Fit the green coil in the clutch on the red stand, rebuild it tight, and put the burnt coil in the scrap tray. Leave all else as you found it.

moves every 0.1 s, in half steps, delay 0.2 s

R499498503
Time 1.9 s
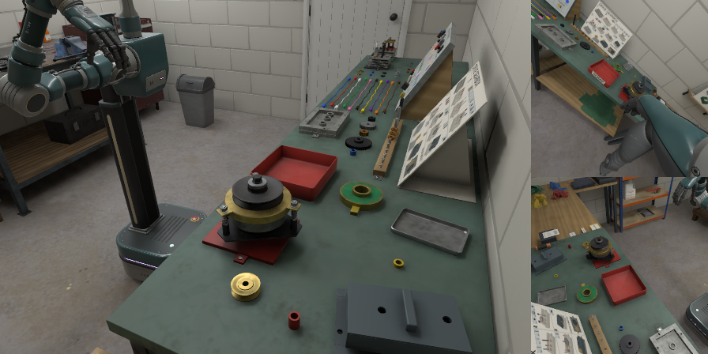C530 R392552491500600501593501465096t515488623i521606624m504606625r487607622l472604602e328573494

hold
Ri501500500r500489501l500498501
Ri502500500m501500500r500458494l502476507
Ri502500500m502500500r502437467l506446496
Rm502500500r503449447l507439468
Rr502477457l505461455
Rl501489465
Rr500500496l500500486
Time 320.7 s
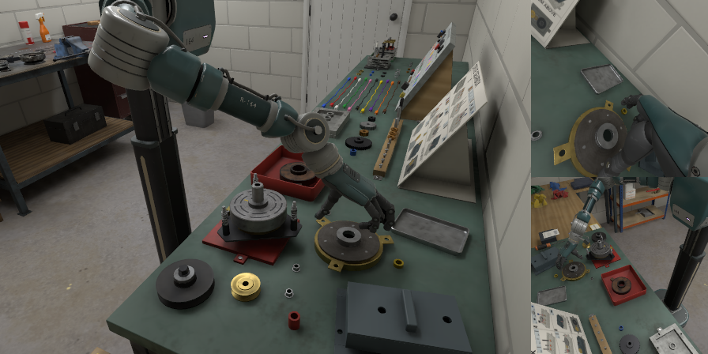C530 R540616398500600500597500477096t515482620i524613621m506613621r488552597l474569603e445526392

Rl501500496
R497500504t500505501i500495501m500495500r500500498l501500496
R497504504t500510501i500490501m500489500
R499510503t500514501i500488501m500488500r500500499
R499512503t500511501m500494500
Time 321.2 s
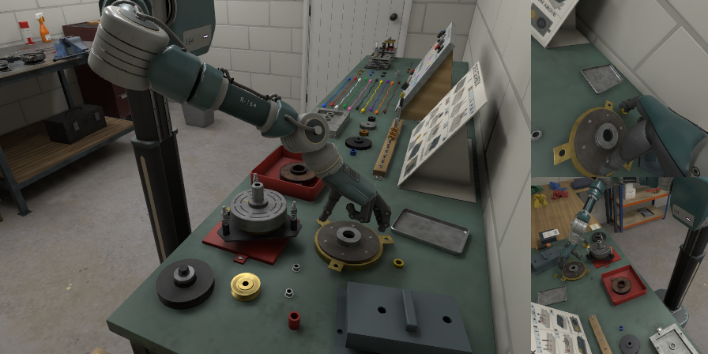C530 R540616398500600500597500477096t515488623i524604625m506606625r490540567l479539563e445526392

R500512504t500507502i499498500m500498500r500500499l500500498
R498512505t500492499i500499500m500498500r500500501l500500499
R497512504t500495498i500497500m500495500
R499510503r500500501
R499510503t500507499
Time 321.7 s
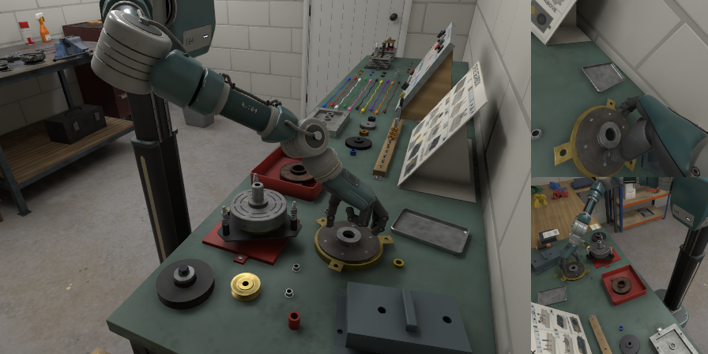C530 R540619399500600500597500477078t515501626i523593626m506595625r490540565l479539559e445528392

R500514504t500511501i500493500m500493499r500500498l500501499
R497518504t500499500i500500499m501500500r500500499l500500501
R497520504t500499500i500501500m500501500l500500501
R499518503t500498499r500500501
R499512503
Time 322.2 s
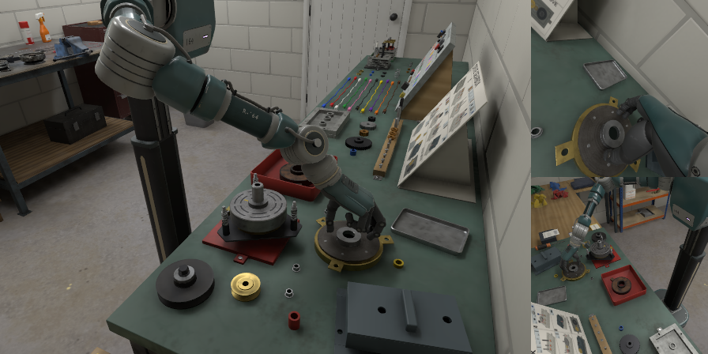C530 R540623399500600500597500477067t515505625i524587625m506587625r490540565l478539559e446530393

Rm500501500
hold
R497498504t500504500i500496500m500495500
Rt500505500
Rt500505500i500496500m500495500
Rt500505500i500496500m500495500
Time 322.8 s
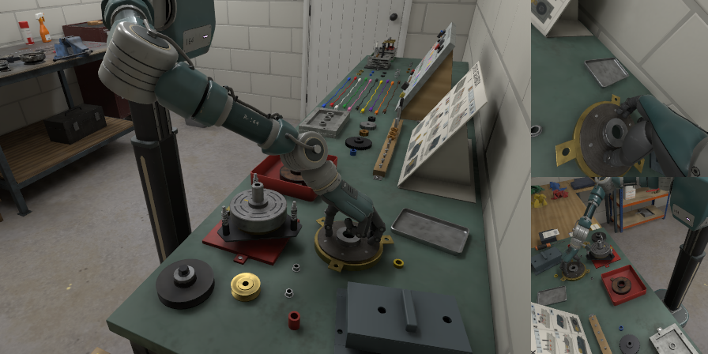C530 R540625399500600500597500477071t515504624i524589626m506589625r490540566l478539560e447532393

Rt500504500i500496500m500495500
Rt500504500i500496500m500495500
Rt500504500i500495500m500495500
Rt500504500i500495500m500495500
Rt500504500i500495500m500495500
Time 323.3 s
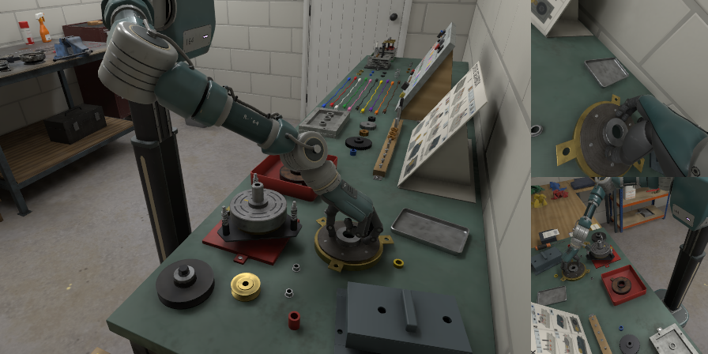C530 R540625399500600500597500477056t515511624i524582626m506581625r490540566l478539560e447532393

Rt500499500i500495500m500495500
Ri500494500m500500501
Ri500494500m500501500
Rt500507499i500497499m500497499l501500499
Rt501523497i499490498m500489497r500500498l501501498
Rt502536491i498483495m500483494r500500497l501500497
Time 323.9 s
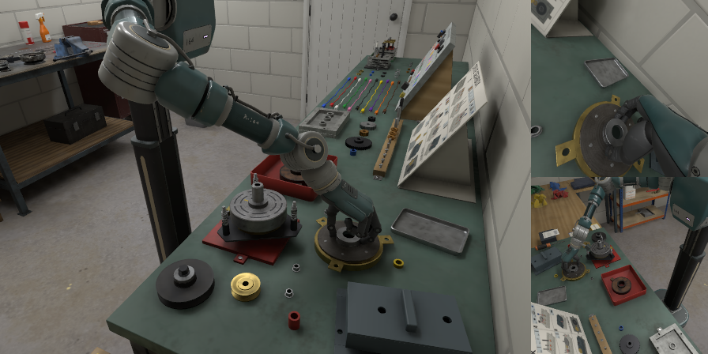C530 R540625399500600500597500477049t515511624i524574626m506576626r490540566l478539560e447532393

Rt503540488i498480494m499481493r500500497l501500497
Rt503540488i497478494m499480493r500500497l501500497
R499494503r500500497
R499486503r500500497l500500498
R499476503t503534491i498481496m500483495r500500497l500500498
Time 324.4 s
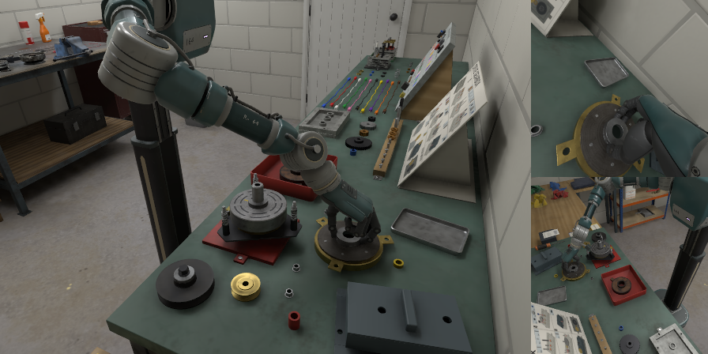C530 R539625399500600500597500477043t515515624i524573625m505574625r490540563l479539556e447532393

R499462503t503533491i498482496m500484495l500500498
R500452504t504537489i498480495m500482494r500501497l500501498
R500448504t504541487i497478494m500480493l500501498
R500454504e496472495
R499468503r500501499l500501499
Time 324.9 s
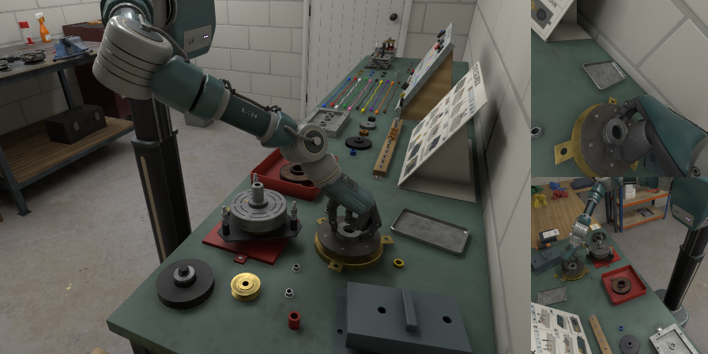C530 R539620398500600500597500477043t515515624i524573626m505573625r490540559l479540553e445529392

hold
R499492503
Rr499501499l500501499
hold
R497492504
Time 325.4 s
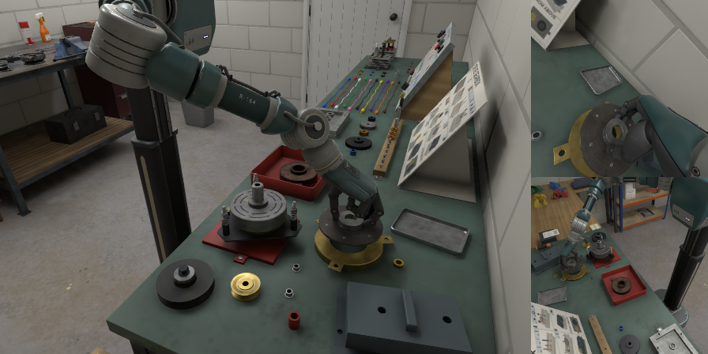C530 R540614398500600500597500477043t515515625i524573626m505573625r490541557l478541551e444525392

R492474506
R484450508
R468420511500500500500
R450406516
R428414522501500502500
R410436526
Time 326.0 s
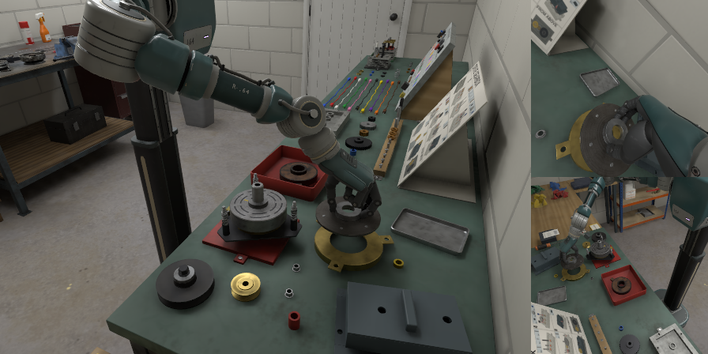C530 R537606399500600500597500477043t515515625i524573626m505573625r490542556l478542551e439521390

R394462530e398488496
R386480531e392496502
R376494534e384506508
R376496534
R395496531
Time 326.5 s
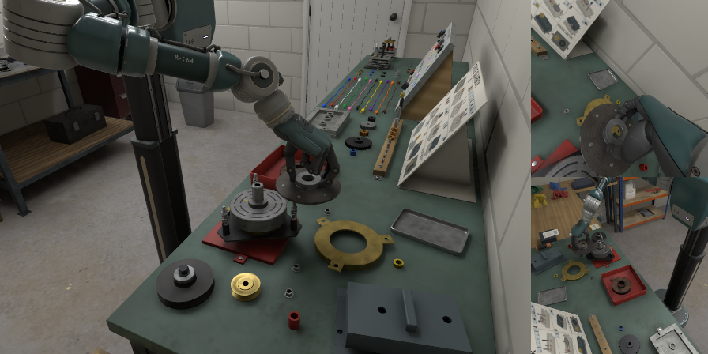C530 R514592405500600500597501476043t515515625i524573626m505573625r490542556l478542551e415517388

R423496524
R460498513
R486498507
hold
hold
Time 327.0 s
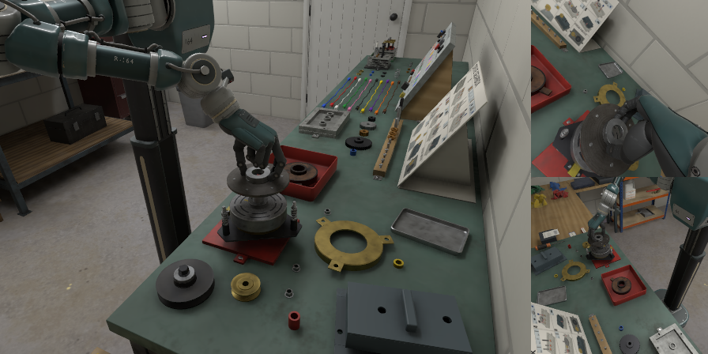C530 R491592410499600501597501476043t515515625i524573626m505573625r490542556l478542551e392519392

hold
R497510504
R499526503
R499536503
R499534503
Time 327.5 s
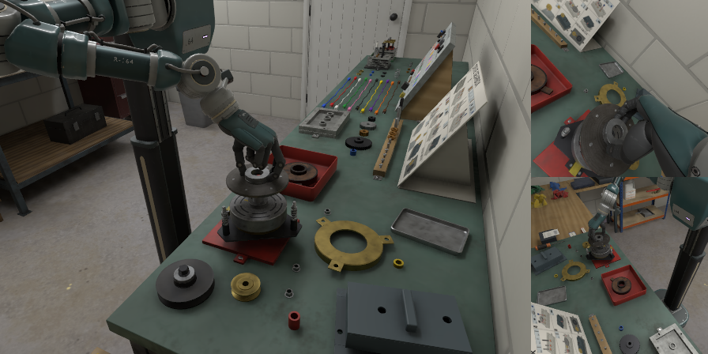C530 R491593411499600501597501477043t515515625i524573626m505573625r490542556l478542551e392519392

R497534504
R497536504
R500532504
R500524504
R498512505
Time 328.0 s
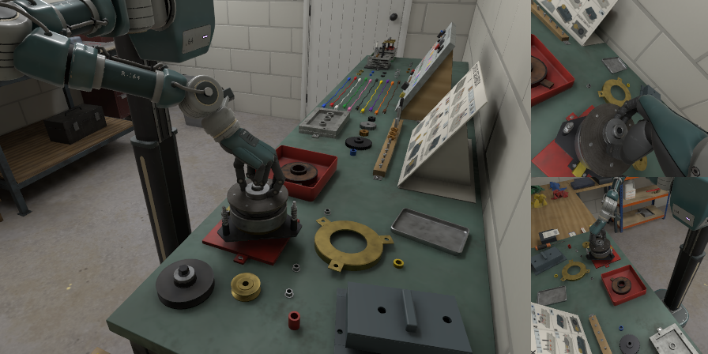C530 R491603411499600501597501477043t515515625i524573626m505573625r490542556l478542551e396521391

hold
hold
hold
hold
R499498503t501521496i498489498m501490497
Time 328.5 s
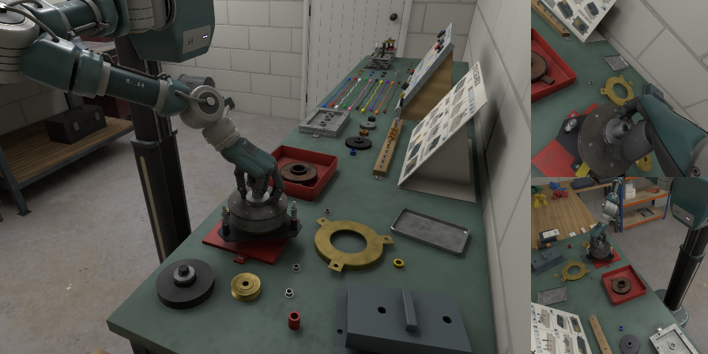C530 R491607411499600501597501477043t515515625i524573626m505573625r490542556l478542551e398521391

Rt500501500i500500501m500499500
Rt500499500i500501500m500501500
R499496503t500499500i500501500m500501500
R499498503t500499500i500502500m500502500
Rt500498500i500502500m500502500
Rt500495499i500508499m500508499r500500503l500498503
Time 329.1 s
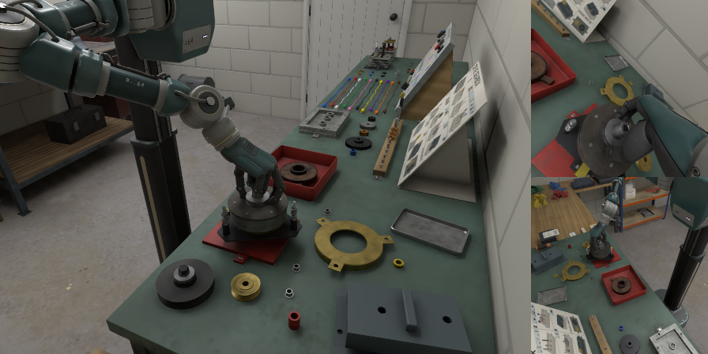C530 R491607411499600501597501477048t515512625i524575626m505575626r490542556l478542551e398521391

Rt500492499i500512499m501512499r500499504l500499503
Rt500492500i500512500m501512500r500498508l501498506
Rt500495500i500508500l501500504
Rl500500503
Rr500500502l500500502
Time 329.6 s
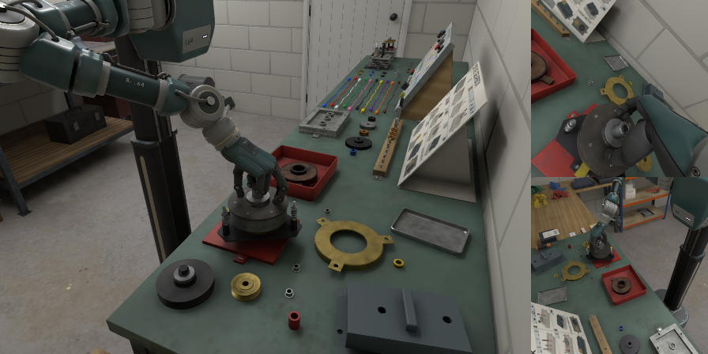C530 R491607411499600501597501477067t515505624i524587626m506587625r490541561l478540554e398521391

Rr500500502
R499498503
R499496503l501500501
R499494503
R499492503
R499490503l500499501
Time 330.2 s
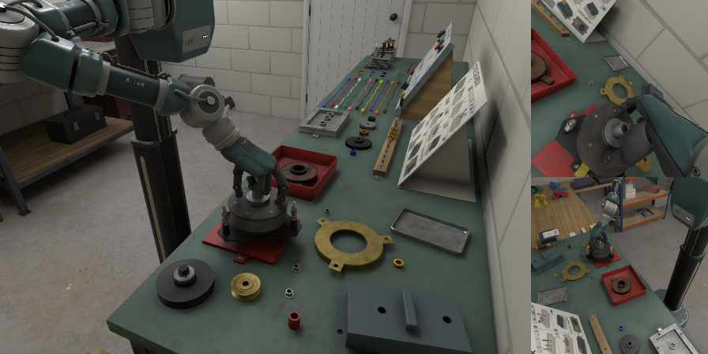C530 R491607411499600501597501477073t515503624i524591626m506590626r490540566l479540559e398521391

R499484503
R500476504
R500478504
R500486504
hold
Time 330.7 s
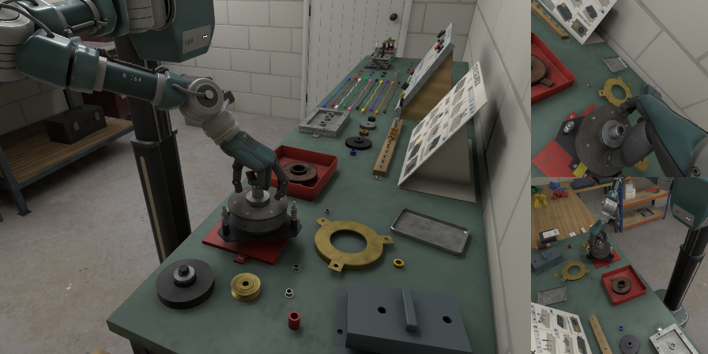C530 R491603411499600501597501477073t515503624i524591626m506590626r490540566l478539560e396521391

hold
hold
R504482500499504503500
R513466496499510503500t500504501i500498500m500497500
R538454486500518504500t500510501i500492500m500492500
R560458477502524504500t500513500i500489500m500488500
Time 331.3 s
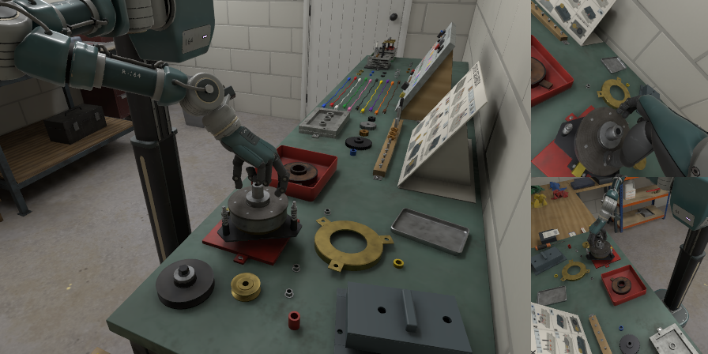C530 R492600410498600501597502475073t515503624i524591626m506590626r490540566l478539560e396520391

R587472464502532504500i500489500m500488500
R601488457502536504500t500509500i500488500m500489500
R609500453502536504500t500503500i500495500m500494500
R609506453502536504500t500502500i500495500
R601516457502538504500t500503500
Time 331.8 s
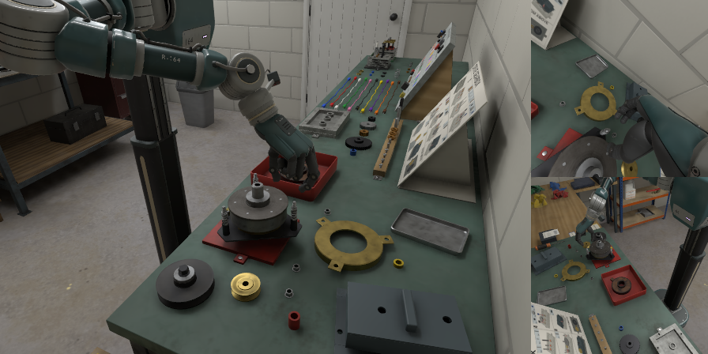C530 R511593402495600503587506452042t515517625i524575626m506574626r490540566l478539560e412519388

R596530460502538504500t500502499m500498499e623486515
R586552462501538502500t501509498i499495499m500495498r500500498l501500498e617494525
R580566463499536503500t500502500i500499500m500499500r501500500l501500500
R565588473502534504500i500501500m500501501
R555590475501530502500m500503501r500500501l500500501
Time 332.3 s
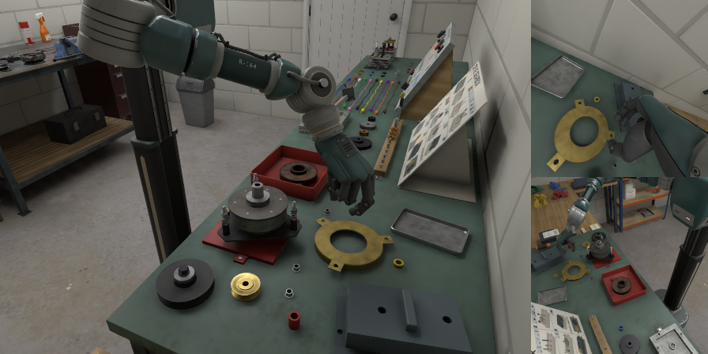C530 R535601391493600507567510427031t515524623i524570625m506569624r490540565l479539559e442518391

R537582484500520500500
R522562491499512498500
R507534496499506498500
R500512500
hold
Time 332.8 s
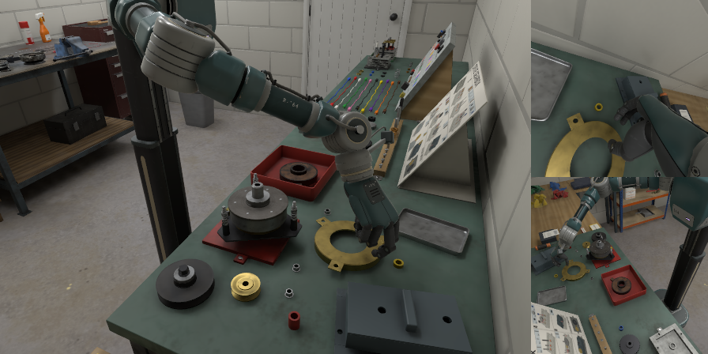C530 R547620386494599510552512416035t515522624i524572625m506572625r490540566l479539560e461530399

hold
R500526504e516512510
R501550506500498500500
R499552507
R500532504
